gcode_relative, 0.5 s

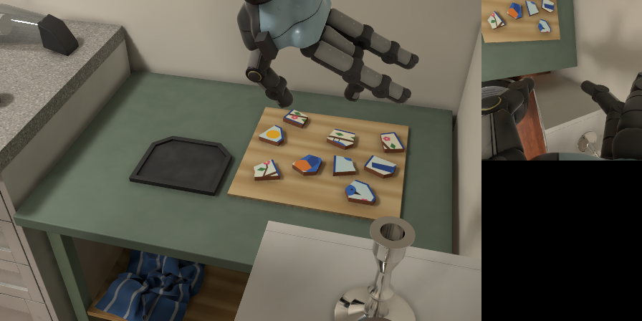R 422 -413 1158, 24 -36 -90, -12 -93 34, 79, tips 0 -59 176, 30 121 160, 0 44 178, -30 121 160. Camera -246 -537 1587, 73 27 -63, 32 -95 -3

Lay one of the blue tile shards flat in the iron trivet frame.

G91 G1 X100.4 Y-27.8 Z1.5 A6.4 B8.1 C47.3 S47.2
M100 (thumb) 0.0 14.8 0.1
M100 (middle) 0.0 -9.5 0.1
